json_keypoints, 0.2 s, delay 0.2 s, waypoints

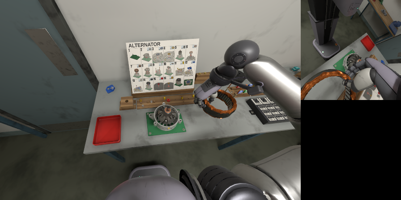R 343 -254 257, 2 -42 -91, -5 90 -43, 11, tips 11 25 104, 19 48 105, 5 50 105, -8 36 47. Base. Head -6 54. Camera 124 -10 618, 58 -6 -81, -10 -100 0
{"arm": {"points": [341.5, -203.5, 365.4, 344.1, -268.6, 263.4, 342.6, -240.2, 250.1], "thumb": [10.8, 25.2, 104.2], "index": [19.0, 48.0, 105.2], "middle": [4.6, 50.3, 105.1], "ring": [-8.5, 35.9, 46.7]}, "base": [0.0, 0.0, 0.000], "head": [-0.098, 0.949]}

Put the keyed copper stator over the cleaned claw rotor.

{"arm": {"points": [377.5, -187.7, 383.7, 356.6, -245.4, 280.1, 362.7, -228.4, 271.3], "thumb": [15.6, 60.0, 86.4], "index": [16.6, 29.9, 96.3], "middle": [4.2, 32.8, 95.7], "ring": [-8.4, 35.0, 47.5]}, "base": [0.3, 0.6, 0.000], "head": [-0.082, 0.937]}
